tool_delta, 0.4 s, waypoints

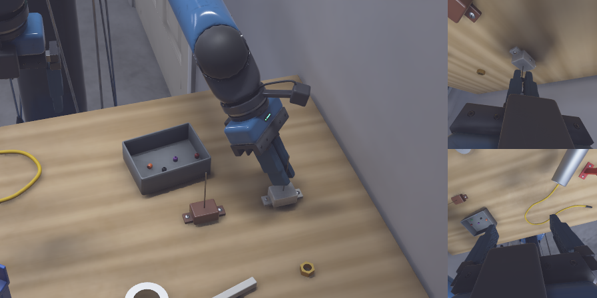R -235 663 711, 0 100 0, -98 0 -20, 94. L 133 851 773, 46 85 -25, 48 0 88, 8. Camera 905, 4 72 69, 100 -5 0

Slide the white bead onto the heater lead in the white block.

R500500500 L505500511500533499499
